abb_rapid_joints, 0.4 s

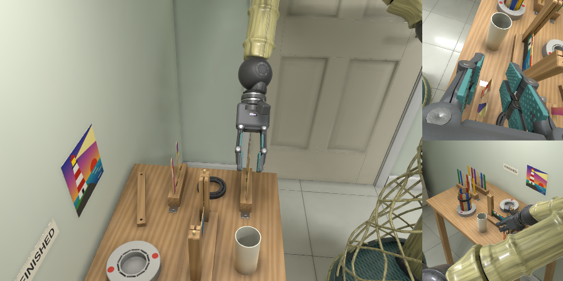R joints 136 52 16 127 -23 -5 112, 630 -203 159, 33 63 -70, 88 -47 0, 36. Torso joints 643. Base. Camera 952 330 691, -30 -74 -60, -93 38 0
MoveAbsJ [136.2,51.7,16.0,127.3,-23.1,-4.7,112.4], vmax, fine, tool0;
g_MoveTo 36.0;
Set_torso [643.3];
Set_base [0.0,0.0,0.0];

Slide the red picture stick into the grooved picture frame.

MoveAbsJ [136.0,51.5,16.2,127.1,-22.9,-4.8,112.5], vmax, fine, tool0;
g_MoveTo 0.0;
Set_base [0.1,0.0,0.0];
